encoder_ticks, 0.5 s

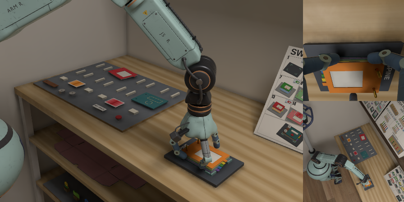R joints 48 48 85 12 39 -115, 375 -435 27, 5 -2 -100, 52 86 1, 90, tips 0 -35 137, 31 17 137, -76 44 143. Torso joints 272. Base. Camera -264 -878 580, 64 62 -44, 70 -71 2
2592,2592,3017,2184,2497,736,90,0,-35,137,31,17,137,-76,44,143,272,0,0,2048

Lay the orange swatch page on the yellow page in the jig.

2595,2578,3026,2183,2502,736,89,0,-35,136,30,18,136,-75,43,143,272,0,0,2048
